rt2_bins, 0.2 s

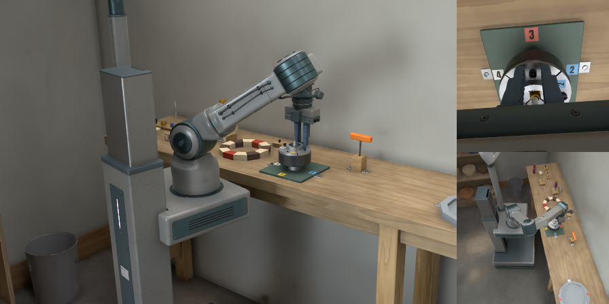R 461 -45 92, -1 1 -100, 19 -98 -1, 20. Base. Camera -892 -1448 720, 57 76 -32, 79 -61 -4

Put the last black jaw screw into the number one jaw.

0 129 129 139 128 128 130 209 128 128 128
